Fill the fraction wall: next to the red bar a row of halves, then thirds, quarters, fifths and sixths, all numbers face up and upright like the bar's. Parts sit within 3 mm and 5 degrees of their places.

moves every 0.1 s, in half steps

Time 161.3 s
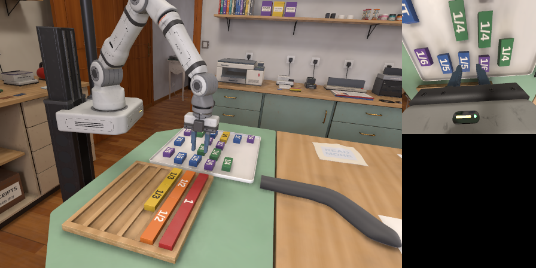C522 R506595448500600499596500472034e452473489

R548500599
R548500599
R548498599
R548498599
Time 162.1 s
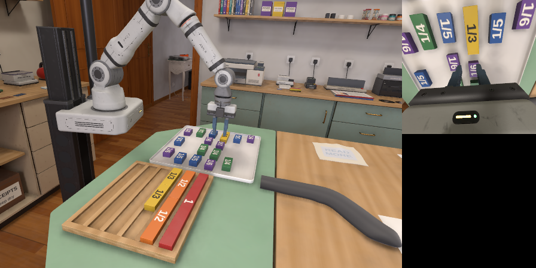C522 R527595490500600500596500472034e463473510

R539512583
R528516562
R517516536
R508514514
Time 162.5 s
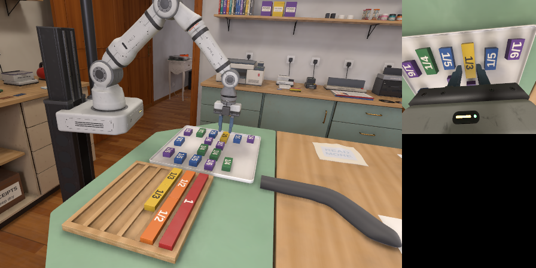C522 R533598504500600500596500472034e468476517

R502510504
R500504500
hold
hold
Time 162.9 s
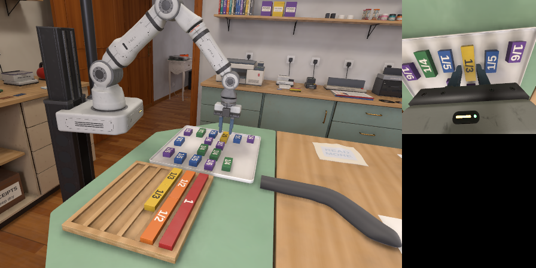C522 R534600505500600500596500472034e468476517

R500512500500498500510
R500524500500496500500
R500526500
R500520500
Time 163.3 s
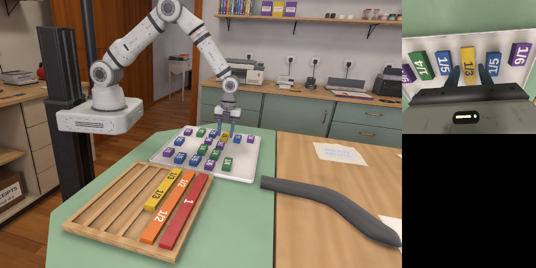C522 R534604505500600500597500474044e470478517

R500510500
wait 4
R500500500500500500479
hold
hold
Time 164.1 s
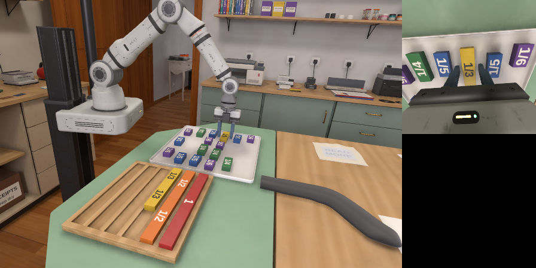C522 R534605505500600500597500474041e471479516

hold
hold
hold
R498486501
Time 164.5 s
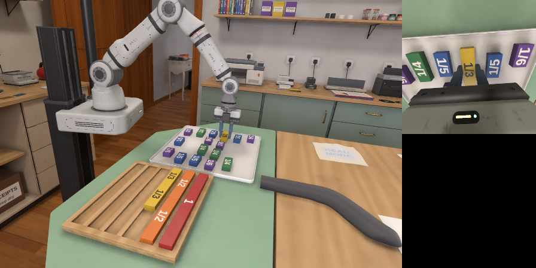C522 R534605505500600500597500474029e471479516

R498462501
R495450487500500500490
R484458466
R472472438
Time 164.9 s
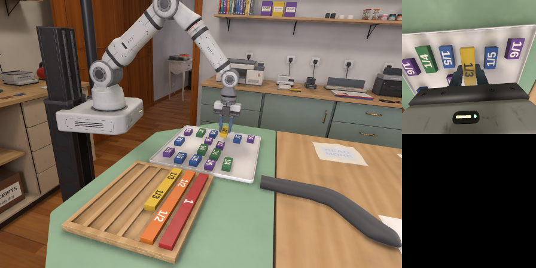C522 R533598503500600500597500474029e466475516

R462480414
R457486401
R453494398
R453498398
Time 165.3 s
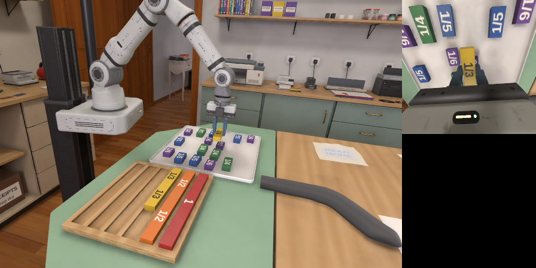C522 R525594485500600500597500474029e461472506

R453498398500502500500
R453498398
R454498400
R456500399
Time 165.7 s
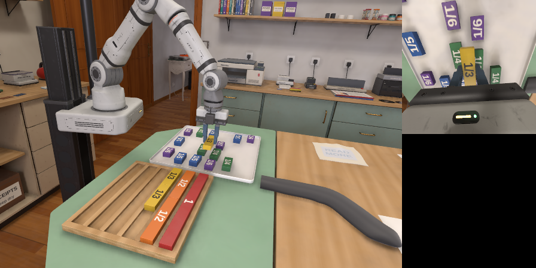C522 R514594460500600501596500473029e455472495

R455500397
R455500397
R453500398
R453500398
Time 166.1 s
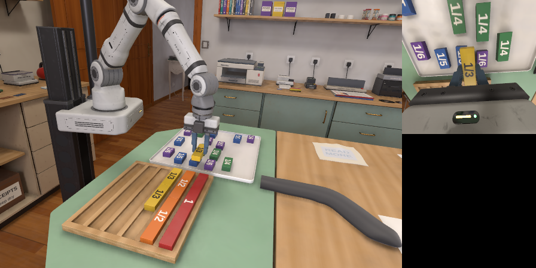C522 R505594441500600501596500473029e451475484

R453500398
R453500398500502500500
R456498399
R454500400
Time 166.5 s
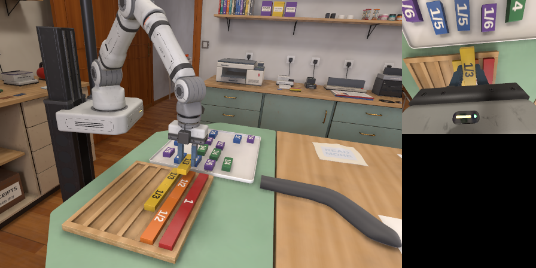C522 R495594419500600501596500473029e446480472

R453500398
R455500397
R455500397
R453500398498502501500
